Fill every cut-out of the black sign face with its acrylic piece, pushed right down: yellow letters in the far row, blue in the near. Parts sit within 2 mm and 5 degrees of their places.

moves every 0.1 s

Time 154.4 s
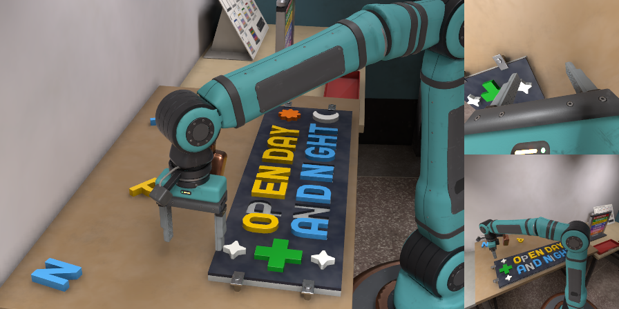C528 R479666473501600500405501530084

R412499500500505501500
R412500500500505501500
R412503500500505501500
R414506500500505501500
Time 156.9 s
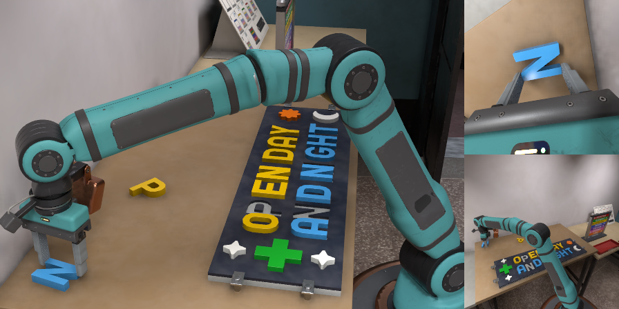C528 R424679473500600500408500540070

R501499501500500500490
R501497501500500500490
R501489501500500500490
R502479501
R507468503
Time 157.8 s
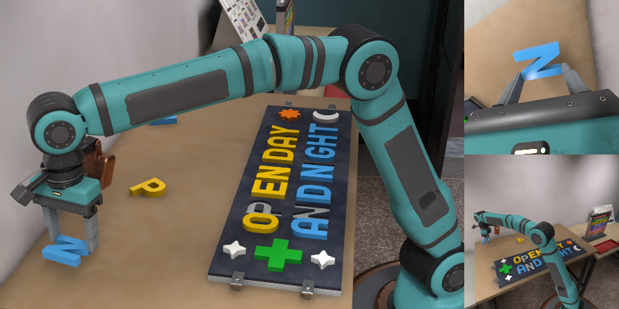C528 R432667476500600500408500538069

R571491529500496500500
R576496531500496500500
R579498531500496500500
R579498531500496499500
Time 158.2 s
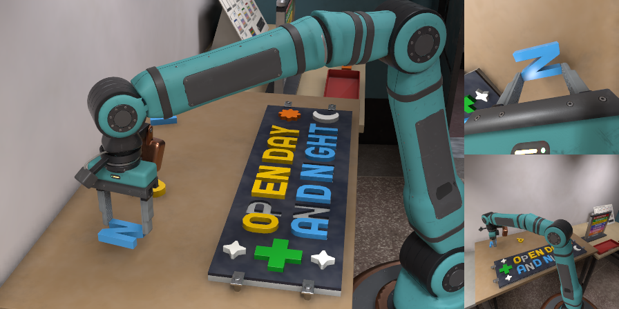C528 R456665485499600500406499534069

R580498532500496499500
R579498532500496499500
R580499532500495500500
R580499532500495500500
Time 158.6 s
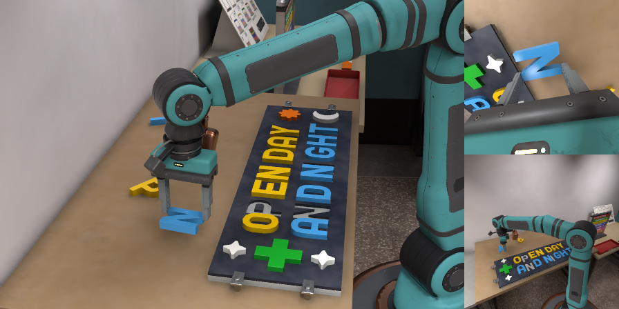C528 R481665495500600500404500530069

R580498532500496500500
R579498532500496499500
R579499531500496499500
R579501531500495499500
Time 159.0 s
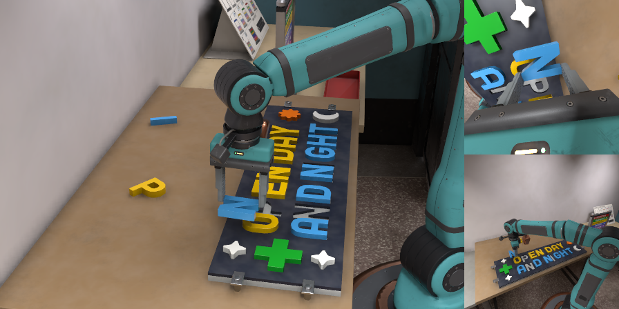C528 R507665506500600500403500525069

R578504531500496500500
R573508529501496500500
R565513526501497499500
R550514519501497499500
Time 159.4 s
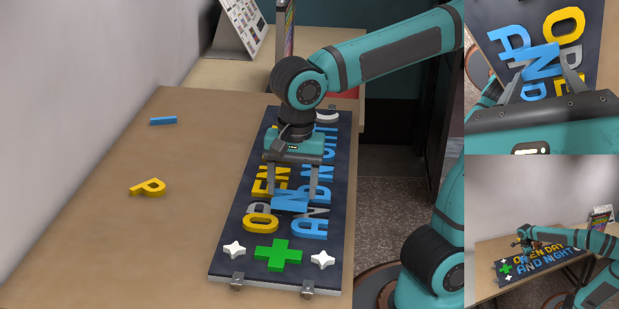C528 R531668515499600500402499520069

R534512513
R519507507
hold
hold
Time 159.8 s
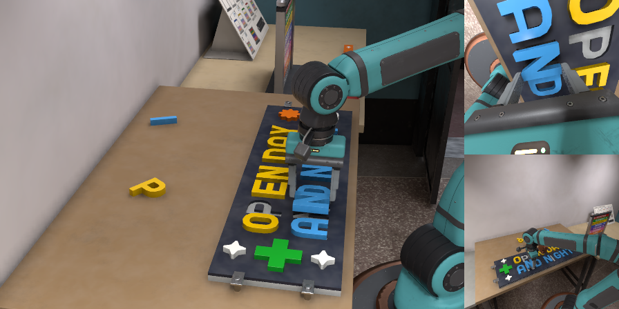C528 R540671519500600500402500519069

hold
R501499500
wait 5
R501505499
R501509499
R501511499
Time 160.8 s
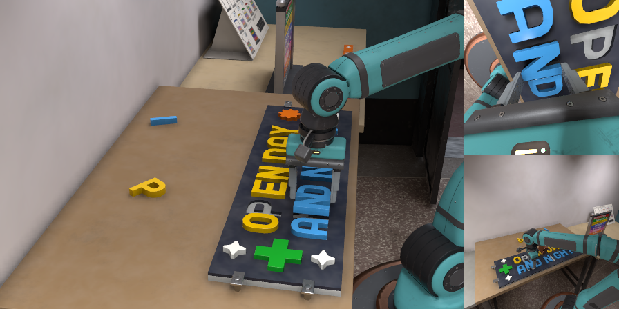C528 R540673518500600501402500519069

R501508499
hold
R502501500
R502500501
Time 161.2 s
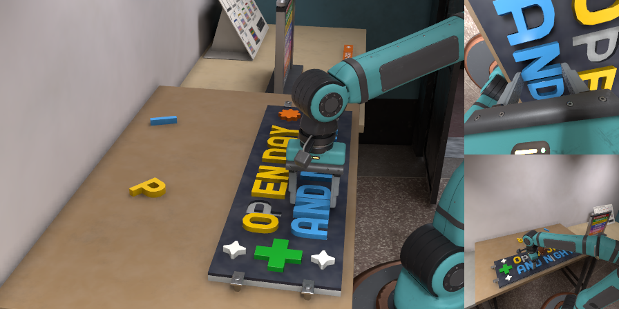C528 R540675518500600500402500519069

R501500502
R500501502
R499501501
R500503500
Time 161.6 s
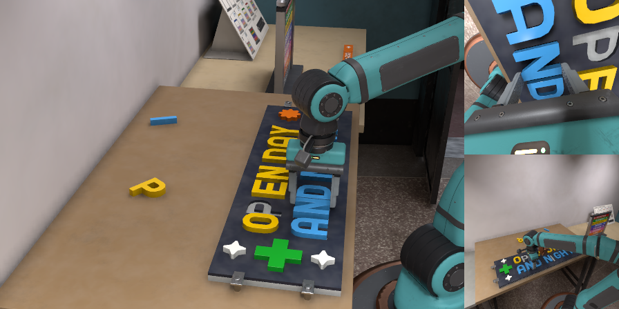C528 R540675519500600500402500519069

R501505499
hold
hold
hold
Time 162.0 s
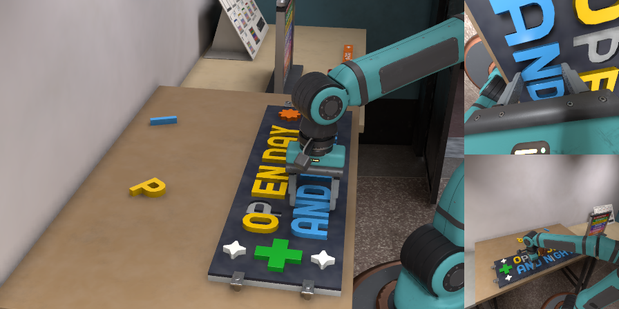C528 R540676518500600501402500519069

R501501500500499500510
R501501500500499500509
hold
hold
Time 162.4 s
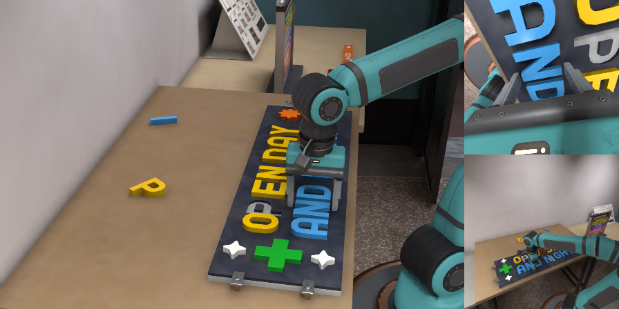C528 R540677519500600501402500518078

R501495500
R501487500
R497480501500499500500
R491475503500497500500
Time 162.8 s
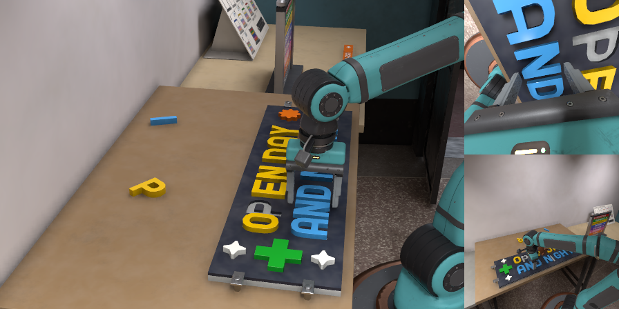C528 R540674519500600501402500518078

R477476506500493500481
R462480510500488500500
R444487515500482500500
R430493519500478500500
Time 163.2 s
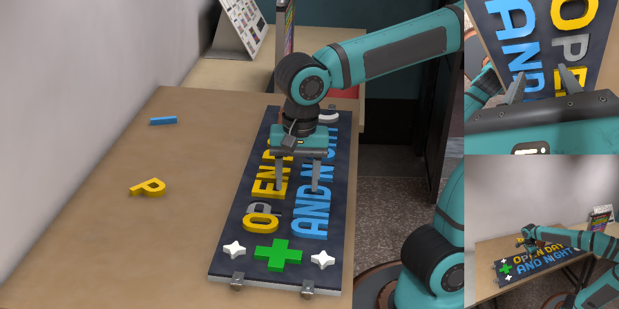C528 R529667521500600500400500506059

R422497522500475500500
R418499523500474500500
R417500524500473501500
R416500524500473501500
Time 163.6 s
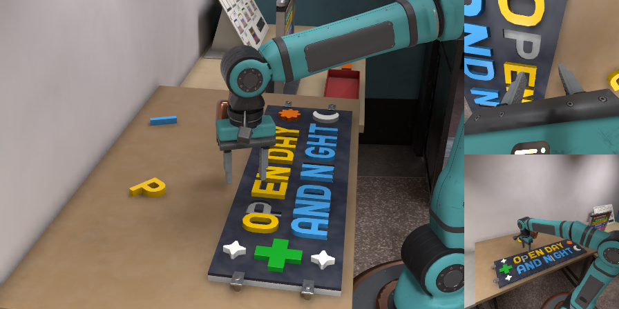C528 R503666528501600500403501477059

R416501524500473501500
R416504524500473501500
R420509523500474501500
R426515521500476501500
